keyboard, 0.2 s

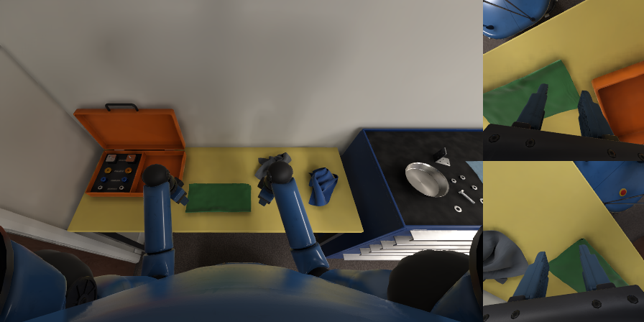R 98 755 311, -8 99 6, -54 0 -84, 46. L -248 765 310, 6 99 8, -82 0 57, 46. Base. Head 0 57. Camera 887, 0 84 54, 100 0 0

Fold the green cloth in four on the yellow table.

L> d12 f2 w4 k1 q3
